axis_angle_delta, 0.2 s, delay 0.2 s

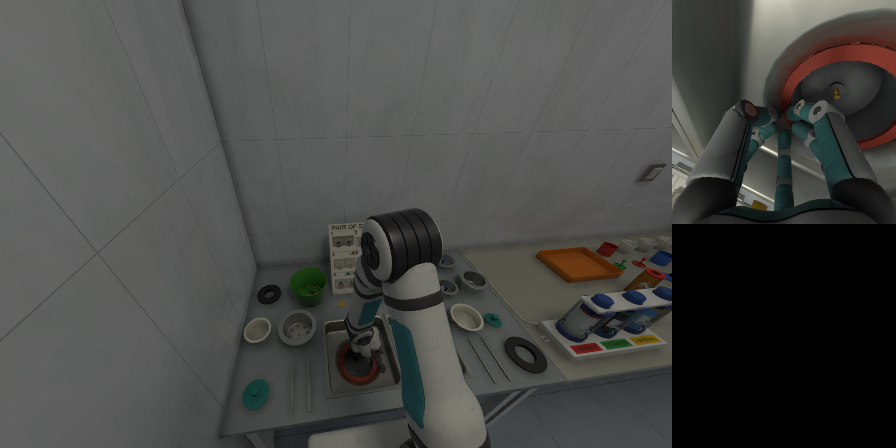R 438 0 796, 22 -26 -94, 58 81 -9, 21, tips 0 -18 146, 18 -6 146, 11 15 146, -10 15 147, -17 -6 146. Base. Camera 30 176 1648, 81 -10 -57, -13 -99 0

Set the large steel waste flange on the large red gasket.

position: 0.0 0.2 4.8; rotation: 0.57 0.38 -0.73 1.6; gripper: 2.1; thumb: 0.0 0.0 0.1; index: 0.0 0.0 0.0; middle: 0.0 0.0 0.0; ring: 0.0 -0.1 0.0; little: 0.0 0.0 0.0
base: 0.0 0.0 0.0
